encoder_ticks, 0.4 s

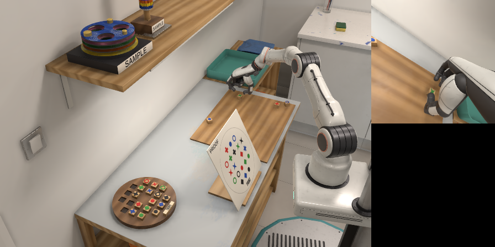R joints 66 58 58 26 52 -86, 481 -668 821, 0 1 -100, 95 -31 0, 27, tips 23 33 155, 23 101 157, 9 62 105, -14 57 94, -30 55 84. Torso joints 485. Base. Camera 368 1173 1971, 18 -78 -60, -98 -22 -2
2800,2709,2709,2347,2639,1071,27,23,33,155,23,101,157,9,62,105,-14,57,94,-30,55,84,485,0,0,2048

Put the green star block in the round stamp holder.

2817,2752,2655,2340,2654,1059,28,23,32,155,23,101,157,9,62,105,-14,57,93,-30,56,84,485,0,0,2048
